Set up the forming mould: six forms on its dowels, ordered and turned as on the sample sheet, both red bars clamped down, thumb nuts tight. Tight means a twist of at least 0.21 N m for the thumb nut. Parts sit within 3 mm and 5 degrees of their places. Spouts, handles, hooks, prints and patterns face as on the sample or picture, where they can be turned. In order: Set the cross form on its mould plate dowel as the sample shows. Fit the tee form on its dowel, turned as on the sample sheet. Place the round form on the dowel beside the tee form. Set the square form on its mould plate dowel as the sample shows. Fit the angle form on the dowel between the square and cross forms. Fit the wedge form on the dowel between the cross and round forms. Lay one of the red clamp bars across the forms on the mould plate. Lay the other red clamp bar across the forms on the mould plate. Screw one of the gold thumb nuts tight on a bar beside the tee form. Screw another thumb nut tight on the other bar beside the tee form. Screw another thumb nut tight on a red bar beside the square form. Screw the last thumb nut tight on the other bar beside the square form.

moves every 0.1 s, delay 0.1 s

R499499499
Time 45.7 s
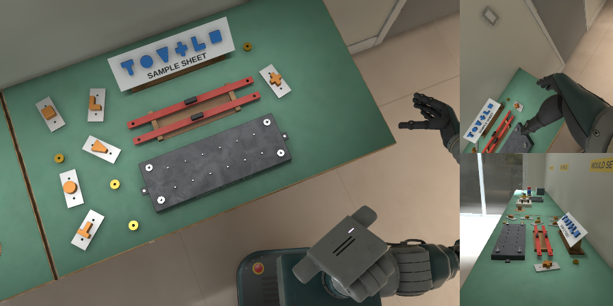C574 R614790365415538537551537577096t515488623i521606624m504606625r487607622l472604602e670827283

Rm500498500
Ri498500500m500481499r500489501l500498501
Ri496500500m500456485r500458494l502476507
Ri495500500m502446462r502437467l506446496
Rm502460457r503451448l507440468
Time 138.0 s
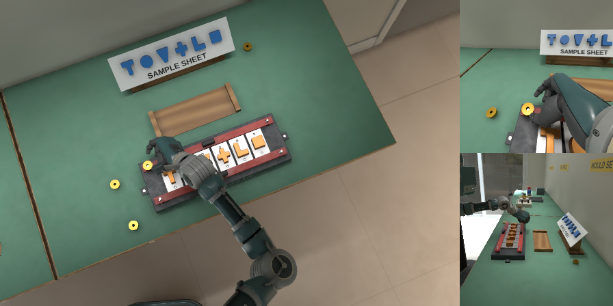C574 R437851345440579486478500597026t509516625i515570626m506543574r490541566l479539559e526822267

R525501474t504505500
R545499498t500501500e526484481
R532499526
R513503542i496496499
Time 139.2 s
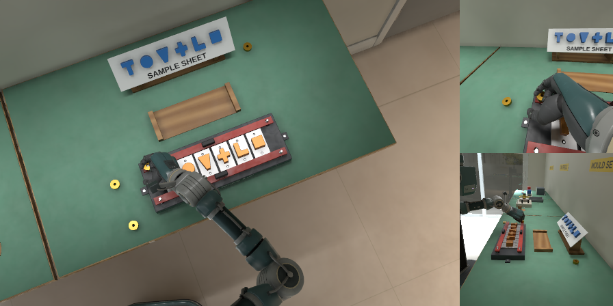C574 R442850338439578486476498597021t516524624i518577627m506543574r490541566l479539559e533819261

R478504526498501499500i497497499
R455499501i500499500
R464498472i500501500
R486501460t510510501i500501500
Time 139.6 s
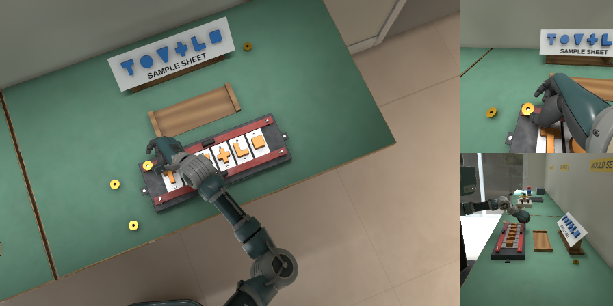C574 R440851347440579486478501598026t506515624i515569625m506543574r490541566l479539559e527820267

R524500475t504505500
R545499498t501501500
R532500525
R511504540t499499500i497493499
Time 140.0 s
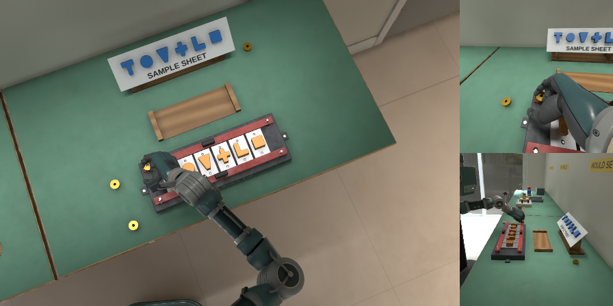C574 R440850337439578486477499597020t516524624i518576626m506543574r490541566l479539559e534819261

R476504526i497496499e474504526
R454498501i500499500
R465498472
R487502460t510511500
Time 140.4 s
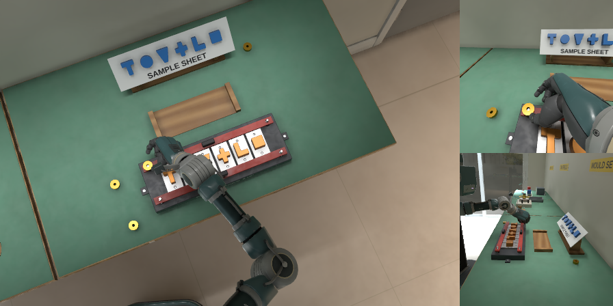C574 R440851347440579486478501598027t506514624i515570625m506543574r490541566l479539559e527820267

R525501475t504505500
R545499498t501501500
R532499525
R512504541
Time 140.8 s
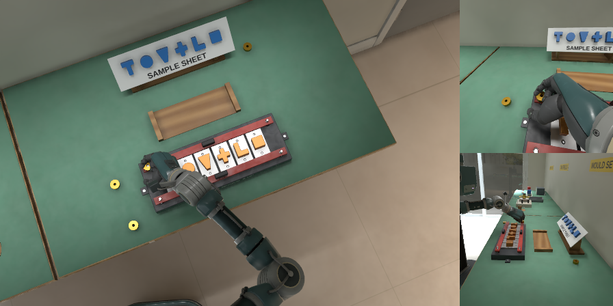C574 R442850338439578486477499597021t516524624i518577627m506543574r490541566l479539559e534818261

R476504526i497496499
R454499500i499499500
R464498471t503502500e498503500
R485502459t511510500
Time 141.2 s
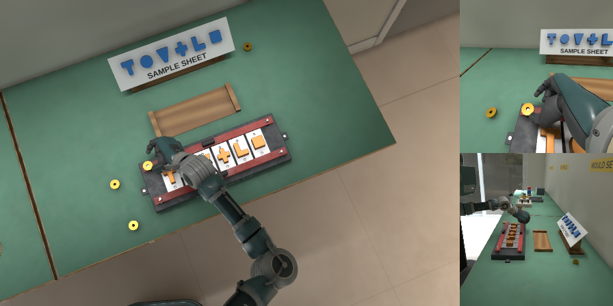C574 R440851347440579486478501598026t506515624i515569625m506543574r490541566l479539559e527820267

R524500475t504505500
R545499497t500501500
R535499517
R524502528i497496499
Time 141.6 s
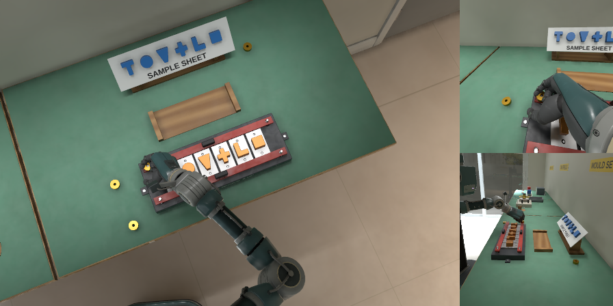C574 R440851336439578485476500597019t516524624i519573627m506543574r490541566l479539559e534818261

R508504518i498494499
Ri499499499
Ri499500500
hold
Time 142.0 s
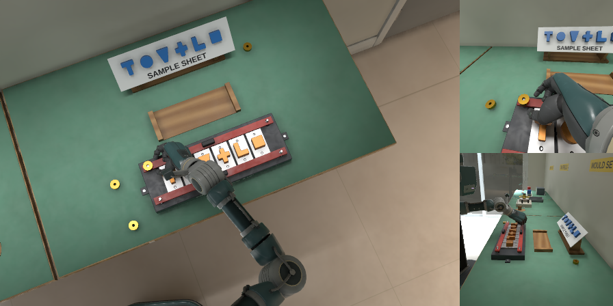C574 R447852344440579486478500598017t515524624i515569625m506543574r490541566l479539559e533818262

hold
hold
hold
R499499500
hold
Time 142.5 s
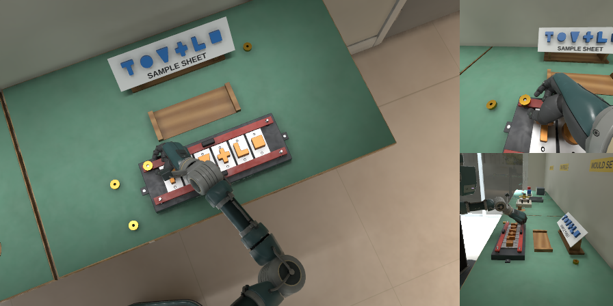C574 R447852344440579486478500598018t515524624i515570626m506543574r490541566l479539559e533818262

hold
hold
R496500508
R489500514
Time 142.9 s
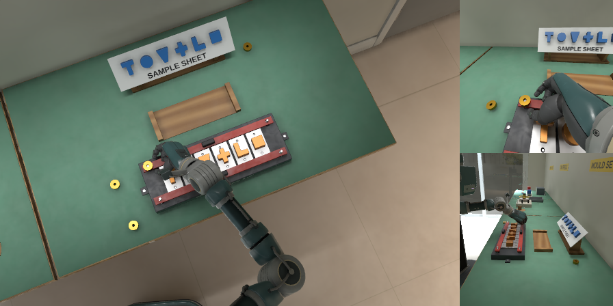C574 R446852345440579486478500598018t515524624i515570626m506543574r490541566l479539559e533818263

R470500508
R456500492
R465501471
R484504458t514507502e516501482
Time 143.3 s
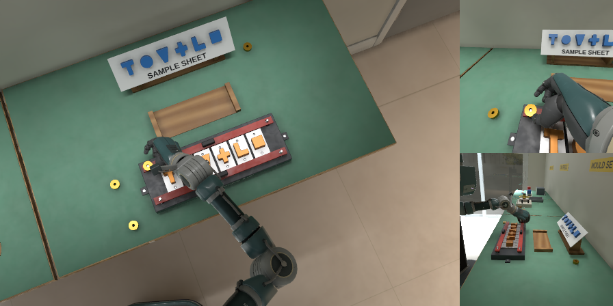C574 R437851344440579486478501597024t505518624i515570626m506543574r490541566l479539559e527820267

R519502473t513507501
R545499496t503502500
R536499516
R522502525t498499500i498494499
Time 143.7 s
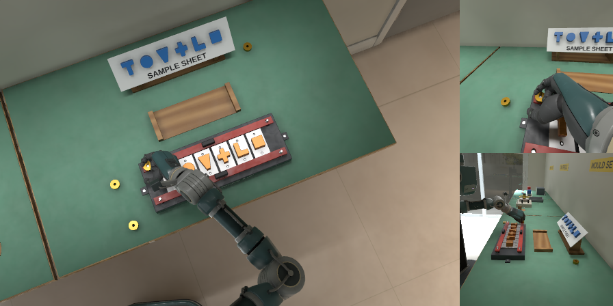C574 R443851340439578486476499597019t516524625i518574626m506543574r490541566l479539559e534817261

R499505516t499499500i498495499
R480502503500499500500i499498499
R480500496500493499500i499500500
R490499498500487499500i499501500
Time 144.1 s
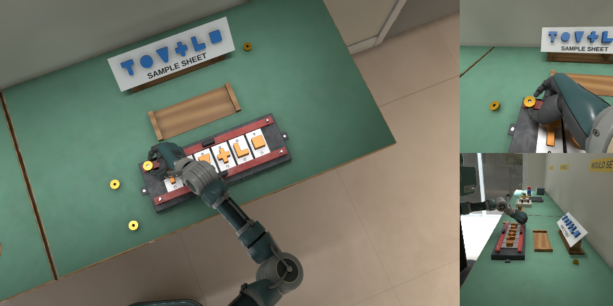C574 R441852343440579484474500597017t515524625i515569625m506543574r490541566l479539559e530819265

R498499501500483500500
R499499501501483500500
R499499500501488500500
R499499499
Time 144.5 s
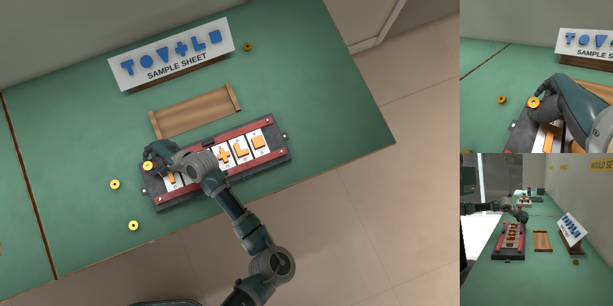C574 R441853343445579472454500589018t515524625i515570625m506543574r490541566l479539559e526819269

hold
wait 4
R499499498
hold
hold
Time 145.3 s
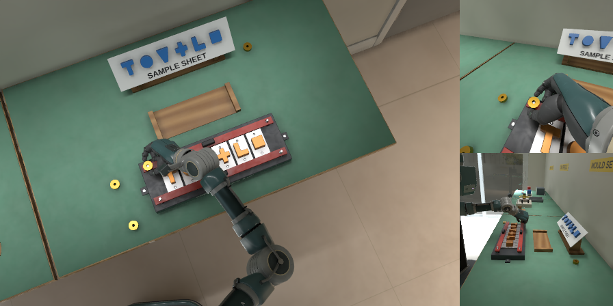C574 R441852343446579471453500588018t515524625i515570625m506543574r490541566l479539559e526819269

R499500499
hold
R499500499t500506500i500495500
R499501499
Rt500506500i500495500
Rt500505499i500495499
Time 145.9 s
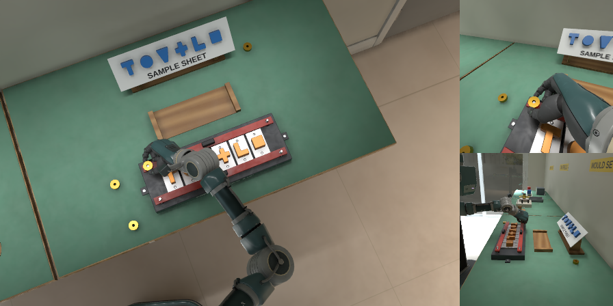C574 R441853343446579472453500588013t515527625i515567626m506543574r490541566l479539559e526819269

Rt501517495i502484495m500500498r500500498l500500498
R499500499t502527490i504473490m500500497r500500497
R500499499500504500500t503530487i506470487m500500497l500500497e505496499
R500499498500511500500t503531487i506470487m500500497r500500497
R501500498500517500500m500500497r500500497l501501498
R501500498500519500500m500500497l501501498
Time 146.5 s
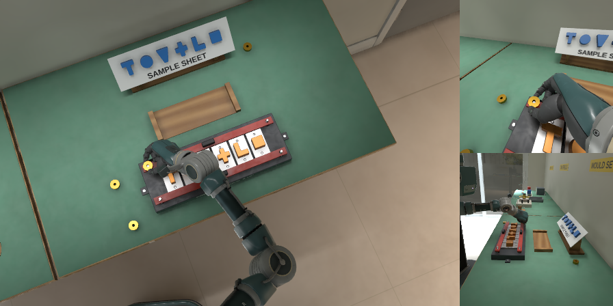C574 R441853343443579477462500593009t515530624i515565625m506543570r490541562l479540556e530818267

R501500498500519500500t504530488m500500497r500500497l500501498
R501500498500519500500
R501501498500520499500t507530488m500500497r500501497l500500498
R501501498500520499500
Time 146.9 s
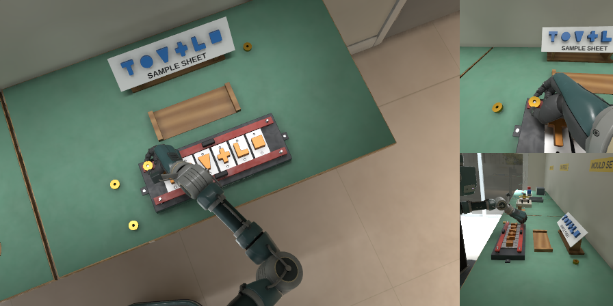C574 R440852343439579492487500599009t511530624i515565625m506543567r491541559l479541554e532818263

R501501499500516500500t509529488m500500497r499501498l500501498
R501501500500509500500
Rt512529489m500501499r499501499
hold
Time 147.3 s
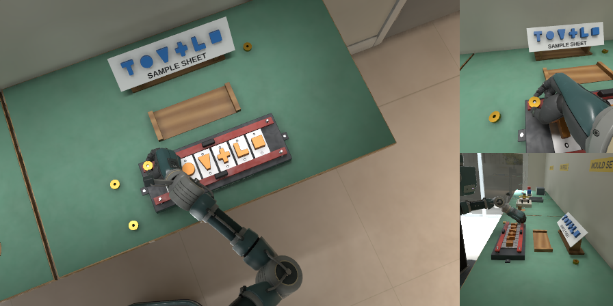C574 R440852342438578502503500600009t509531623i515565625m507543564r490542557l478542552e532820262

hold
R501502499501509499500
R501502498501516499500t513530489m500501499r500501499
R501501499500514500500
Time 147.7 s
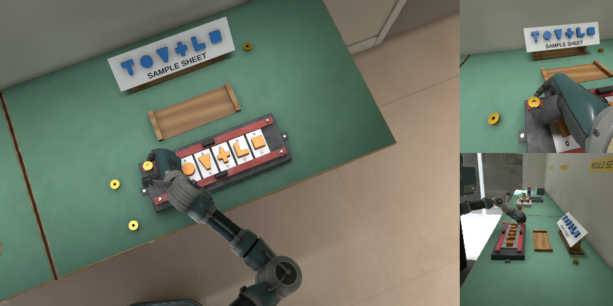C574 R440852342439579508513500599010t510530623i515565625m507545563r490543556l478542551e531823261

hold
hold
Rt515530488i506471488
R501501500501502499500t512523493i504477492
Rt504508498i501492498
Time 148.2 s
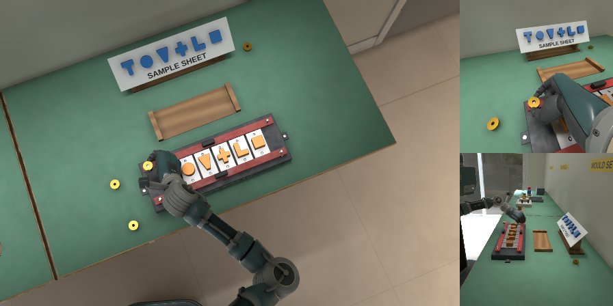C574 R440852342439578510517501598010t510530623i515565625m507545562r490543556l478542551e530824261

Rt499500500i500501500
R497500500500501500500t497499499
R498499500t498499499i500503500
Rt499499500i500503500
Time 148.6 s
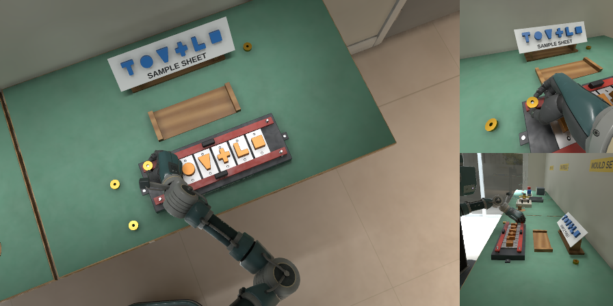C574 R441852343439579512519500598013t510527624i515566625m507545562r490543556l478542551e530824261

R499497499t501495500i500506500m500499502r500499501l500499501
R497488497t504488501i500510500m500499506r500499502l500500503
R495478493500499501500t505488501r500498506l501498505
R488478478501498503500t503493501i500505500m500500506r500499504l500499503
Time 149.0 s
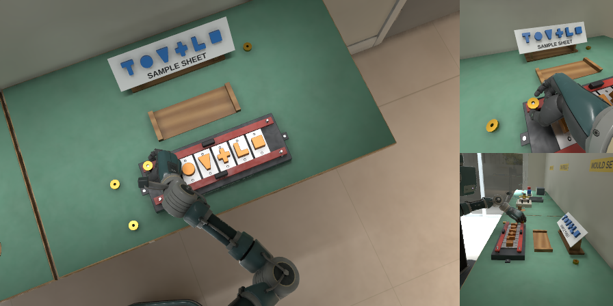C574 R440849342439579512519500598026t512519624i515575625m507544566r490542558l478541553e530823262

R482486462501497505500t502499500m500500506l501498504e509500489
R481497448501496505500r500498503
R484506442501496504500m500500503r500498503l501499503
R488512440501497504500r500499503
